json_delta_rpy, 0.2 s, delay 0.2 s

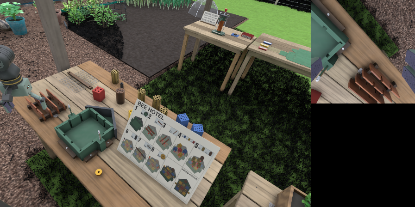R 507 -95 230, 0 0 -100, 0 100 0, 120. Base. Camera -100 -503 821, 71 -18 -68, -15 -98 10

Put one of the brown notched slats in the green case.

{"arm": {"position": {"x": 17.4, "y": 8.5, "z": -9.1}, "rotation": {"roll": 0.0, "pitch": 0.0, "yaw": 4.0}, "grip": 0.67}}
